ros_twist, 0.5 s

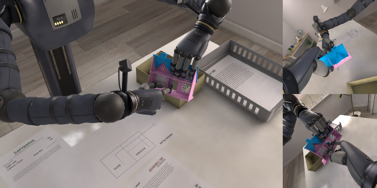R 549 23 182, -69 55 -47, 70 68 -22, 0, tips 33 78 94, 29 109 121, 5 40 64, -10 38 59, -22 38 55. L 579 114 213, -7 -22 -97, -22 95 -20, 7, tips 14 -35 123, 20 -57 125, 4 -56 124, -12 -54 121, -29 -55 109. Camera 995 -384 764, -54 45 -71, 66 75 -2

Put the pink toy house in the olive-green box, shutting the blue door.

right_twist: {linear: {x: 0.011, y: 0.025, z: -0.010}, angular: {x: 0.00, y: 0.00, z: 0.00}}
right_gripper: {position: 0.000}
right_thumb: {thumb_x: 0.000, thumb_y: 0.000, thumb_z: 0.000}
right_index: {index_x: 0.000, index_y: -0.001, index_z: 0.002}
right_middle: {middle_x: 0.000, middle_y: 0.000, middle_z: 0.000}
right_ring: {ring_x: 0.000, ring_y: 0.000, ring_z: 0.000}
right_little: {little_x: 0.000, little_y: 0.000, little_z: 0.000}
left_twist: {linear: {x: 0.000, y: 0.000, z: 0.000}, angular: {x: 0.00, y: 0.00, z: 0.00}}
left_gripper: {position: 0.000}
left_thumb: {thumb_x: 0.000, thumb_y: 0.000, thumb_z: 0.000}
left_index: {index_x: 0.000, index_y: 0.000, index_z: 0.000}
left_middle: {middle_x: 0.000, middle_y: 0.000, middle_z: 0.000}
left_ring: {ring_x: 0.000, ring_y: 0.000, ring_z: 0.000}
left_little: {little_x: 0.000, little_y: 0.000, little_z: 0.000}
